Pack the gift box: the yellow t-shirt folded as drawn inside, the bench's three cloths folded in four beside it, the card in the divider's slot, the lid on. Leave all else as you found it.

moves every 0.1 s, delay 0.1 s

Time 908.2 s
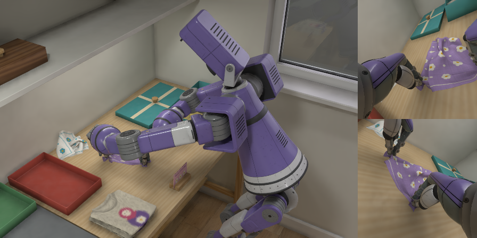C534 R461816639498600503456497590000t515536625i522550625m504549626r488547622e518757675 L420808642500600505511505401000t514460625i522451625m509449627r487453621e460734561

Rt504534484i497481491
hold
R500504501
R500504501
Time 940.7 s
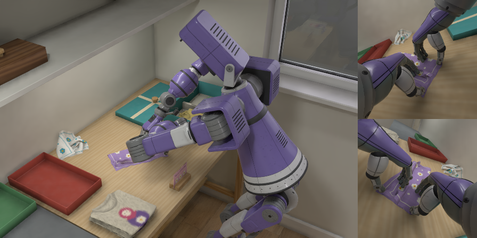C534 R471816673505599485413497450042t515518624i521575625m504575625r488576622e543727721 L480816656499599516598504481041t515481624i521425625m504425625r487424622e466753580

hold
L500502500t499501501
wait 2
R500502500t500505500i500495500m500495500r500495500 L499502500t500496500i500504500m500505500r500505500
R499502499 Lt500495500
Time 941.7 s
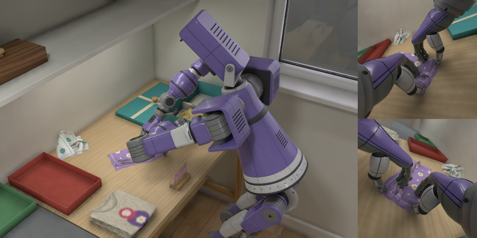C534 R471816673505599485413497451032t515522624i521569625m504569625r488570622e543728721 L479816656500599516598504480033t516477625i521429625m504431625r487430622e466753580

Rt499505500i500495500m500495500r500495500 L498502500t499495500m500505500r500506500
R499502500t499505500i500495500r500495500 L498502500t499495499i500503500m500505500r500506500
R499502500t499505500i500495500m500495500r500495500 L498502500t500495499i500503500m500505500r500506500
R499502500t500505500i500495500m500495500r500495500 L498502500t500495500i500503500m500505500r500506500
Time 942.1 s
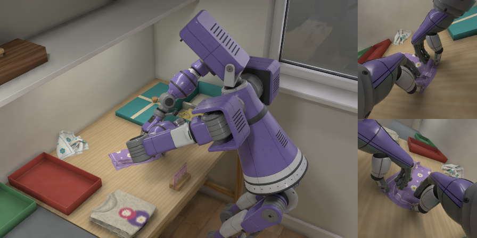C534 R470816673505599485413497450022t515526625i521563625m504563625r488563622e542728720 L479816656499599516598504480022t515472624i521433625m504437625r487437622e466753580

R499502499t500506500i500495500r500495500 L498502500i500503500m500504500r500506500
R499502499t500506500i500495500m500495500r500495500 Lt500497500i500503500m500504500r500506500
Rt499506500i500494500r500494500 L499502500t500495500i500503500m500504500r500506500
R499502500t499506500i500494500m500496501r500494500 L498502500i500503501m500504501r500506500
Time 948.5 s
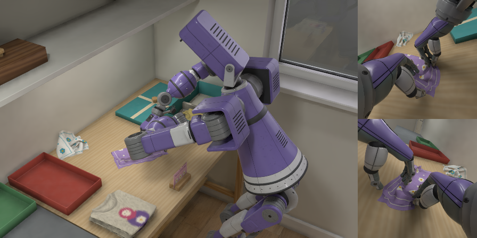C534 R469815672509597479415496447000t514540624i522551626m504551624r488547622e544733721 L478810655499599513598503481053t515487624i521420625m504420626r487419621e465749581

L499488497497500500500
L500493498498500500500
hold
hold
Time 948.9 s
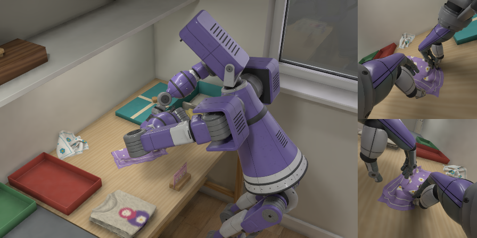C534 R469815672509597479415496447000t514540624i522551626m504551624r488547622e544733721 L478805654498600509598503481053t515487624i521420625m504420626r487419621e464747581

L500500500
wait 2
R500500500499500498500 L500501501499497500500t500498500i500501500r500501500
R499500500499500496500 L501503501499494500500e503502509
R499500500499500493500 L502505502499490500500t500499500
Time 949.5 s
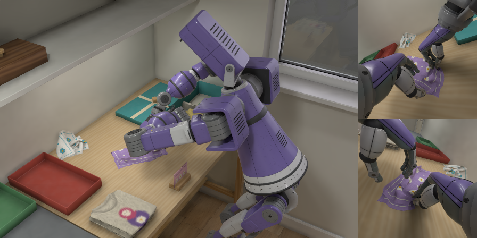C534 R469815672510597479415497447000t514540624i522551626m504551624r488547622e544733720 L478804654498600508598503482052t515487624i521420625m504420626r487419621e464747582

R498499500499500491500 L503507502500487500500
R498499500499500490500 L503508503500486500500
R498499500499501491500 L503508503499486500500
R499499500499501491500 L503508503499486500500
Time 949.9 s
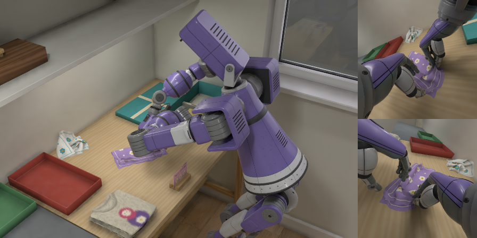C534 R469814672523595477415507447000t514540624i522551626m504551624r488547622e540733718 L479807655497600507600503502051t515486624i521421625m504420626r487420621e467751587

R499499500499500491500 L503507503499487500500e508508515
R499499500499500493500 L502505502499490500500e505502513
R499499500499500495500 L501503502500493501500e503499510
L501502501500496501500
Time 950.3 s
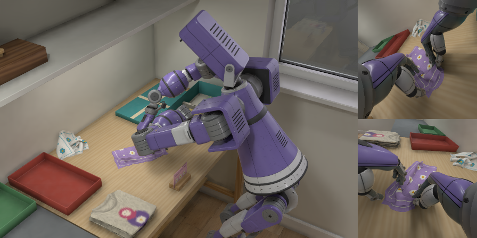C534 R469814672533591476416516448000t514540624i522551626m504551624r488547622e536734715 L480810656496600505598503519051t515486624i521421625m504420626r487420621e470754593

L500501500
L500500500
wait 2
L500502500
L499505501
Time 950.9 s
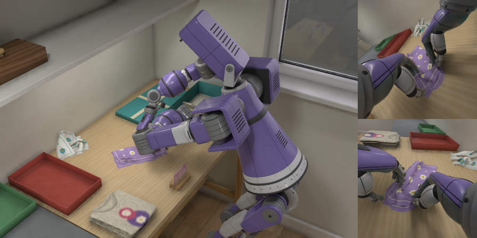C534 R469814672534591475417517448000t514540624i522551626m504551624r488547622e536734715 L480810656495600504598504521051t515486624i521421625m504420626r487420621e471754594

L498508501
L498510502
L498510502
L498510502
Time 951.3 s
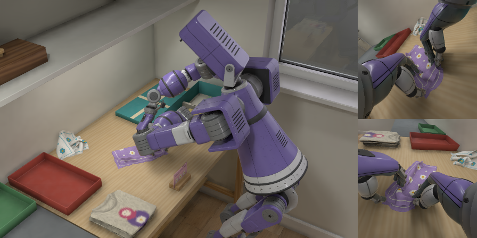C534 R469814672534591475417517448000t514540624i522551626m504551624r488547622e536734715 L479813656495600504598504521051t515486624i521421625m504420626r487420621e471755594

L498508501
L499506501
hold
hold
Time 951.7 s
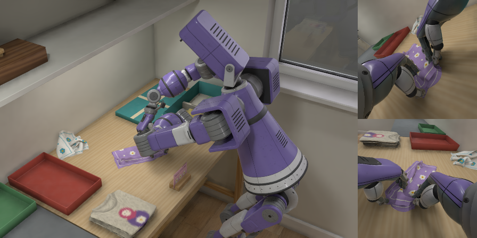C534 R469814672534591475417517448000t514540624i522551626m504551624r488547622e536734715 L479816657495600505598504521051t514486624i521421625m504420626r487420621e472757595

Lt501500500
hold
L500502500t502500500
hold
Lt501497501i500503500m500503500r500503500
L499502500t501495501i500505500m500505500r500505500
Lt501495500i500505500m500505500
L498502499t501495500i500505500m500505500r500505500
L497502499t501495500i500505500m500505500r500505500
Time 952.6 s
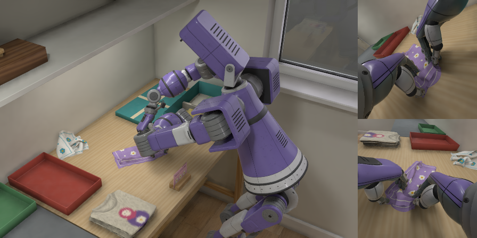C534 R469814672534591475417517448000t514540624i522551626m504551624r488547622e536734715 L479816657496600505598503521045t514484625i521425626m504424626r487424621e472757595

L497502499t501495500i500506500m500506500r500505500
Lt501495500i500506500m500506500r500505500
L498502499t501494500i500506500m500506500r500505500
L498502499t500494500i500506500m500506500r500505500
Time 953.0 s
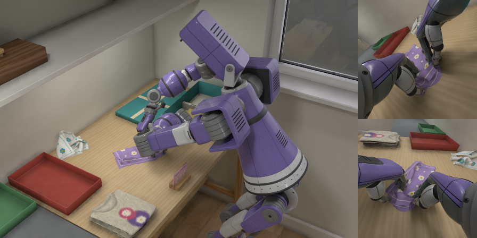C534 R469814672534591475417517448000t514540624i522551626m504551624r488547622e536734715 L478816657496600505598503521034t515480625i521431626m504431626r487430621e472756594

L498502499t500494500i500506500m500506500r500505500
L498502499t500494500i500506500m500506500r500505500
L497502499t500493500i500506500m500506500r500505500
Lt500493500i500507500m500506500r500505500
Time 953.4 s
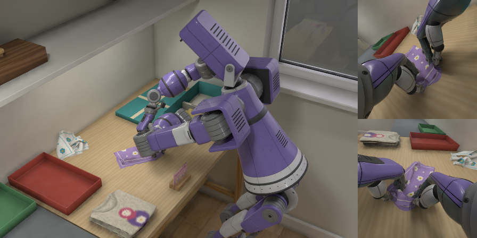C534 R469814672534591475417517448000t514540624i522551626m504551624r488547622e536734715 L477816657496600505598503521022t515475625i521438626m504438626r487436621e472756594

L498503499t500493499i500507499m500506499r500505500
L498503499t500493499i500508499m500506499r500505500
L498502498t500493499i500507499m500506499r500505500
L498502499i500506499m500505500r500505500
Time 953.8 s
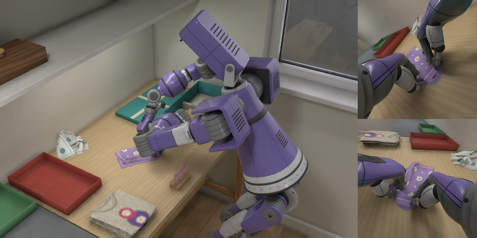C534 R469814672534591475417517448000t514540624i522551626m504551624r488547622e536734715 L477816657495600505598504521009t515469625i521445626m504445625r487443622e471756594

L498502499t500499500i500507499m500505500r500505500
Lm500505500r500505500
Lt501489498m500502499r500506500
Lt502476492i499511495m500505496
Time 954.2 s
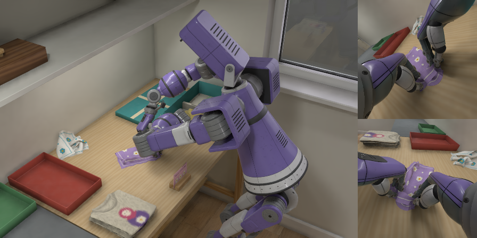C534 R469814672534591475417517448000t514540624i522551626m504551624r488547622e536734715 L476816657495600505598504521006t515470625i521448626m504449626r487448622e471756593

Lt504464486i498517492m500509495
Lt504462483i497519490m501511494
Lt504464484i497518491
Li498521490
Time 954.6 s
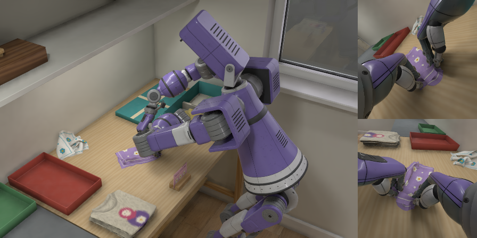C534 R469814672534591475417517448000t514540624i522551626m504551624r488547622e536734715 L476816657495600505598504521001t515466625i521451625m503450625r487453622e471756593

Li497521490
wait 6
Lt503466484
hold
hold
hold
hold
L500500499e498496500
R499499500 L500497499
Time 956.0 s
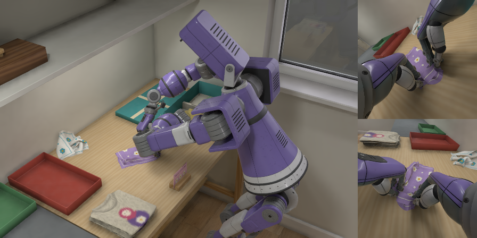C534 R469814672534591475417517448000t514540624i522551626m504551624r488547622e536734715 L476816657495600505598504521000t516465625i522449626m506450625r487453622e471756593

R499497500 L500493499
R500495500 L499490499
R501493501500500502500 L499488500501503499500
R501492501501501505500e506491507 L500488500502505499500
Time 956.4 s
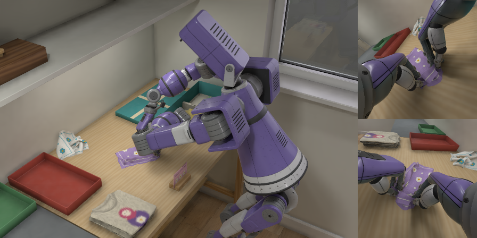C534 R469813672534591475417517448000t514540624i522551626m504551624r488547622e536733715 L476814656495600505598504521000t516464625i522449626m506450625r487453622e470754593

R500491500501501507500e508489508 L500488499502506499500
R500490499501500507500 L500488499502507499500
R500490500501500507500 L498488499502507499500
R500489499501500507500 L499488499502507499500
